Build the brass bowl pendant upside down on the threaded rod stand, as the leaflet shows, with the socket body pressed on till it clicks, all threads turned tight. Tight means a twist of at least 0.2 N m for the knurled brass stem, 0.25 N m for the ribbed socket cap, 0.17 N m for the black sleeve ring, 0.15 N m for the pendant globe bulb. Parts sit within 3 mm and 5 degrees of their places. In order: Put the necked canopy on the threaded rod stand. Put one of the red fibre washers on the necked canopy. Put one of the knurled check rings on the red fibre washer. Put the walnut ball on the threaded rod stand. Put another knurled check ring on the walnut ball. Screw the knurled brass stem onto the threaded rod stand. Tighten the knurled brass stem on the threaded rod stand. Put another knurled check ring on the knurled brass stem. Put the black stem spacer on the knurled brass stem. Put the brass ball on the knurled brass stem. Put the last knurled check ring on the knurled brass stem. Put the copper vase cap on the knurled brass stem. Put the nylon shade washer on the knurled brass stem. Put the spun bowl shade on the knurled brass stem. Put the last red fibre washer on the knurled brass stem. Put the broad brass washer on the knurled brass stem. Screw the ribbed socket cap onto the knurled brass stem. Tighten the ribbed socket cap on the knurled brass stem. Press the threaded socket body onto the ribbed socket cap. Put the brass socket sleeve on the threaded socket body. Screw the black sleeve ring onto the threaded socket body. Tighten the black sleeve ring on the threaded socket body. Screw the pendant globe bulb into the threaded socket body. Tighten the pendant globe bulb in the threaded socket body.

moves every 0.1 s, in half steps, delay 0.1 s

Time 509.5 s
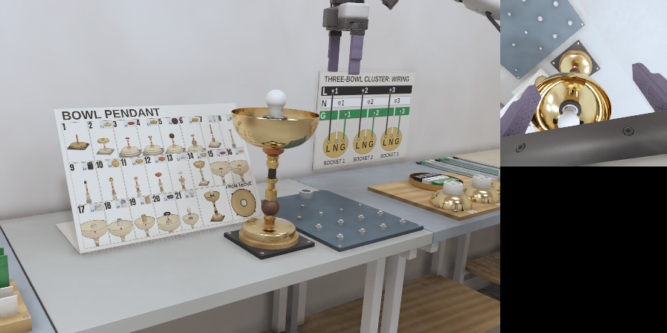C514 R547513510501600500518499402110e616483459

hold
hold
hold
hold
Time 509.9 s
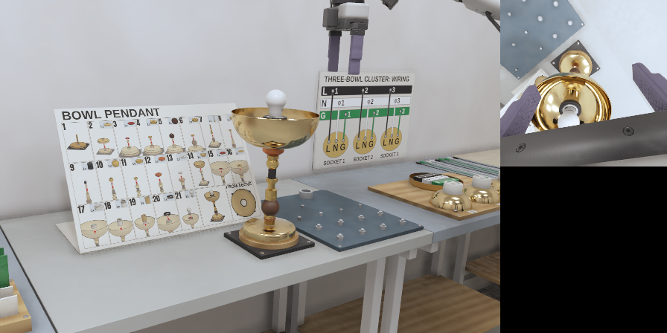C514 R547513510501600500518499402110e616483459

done
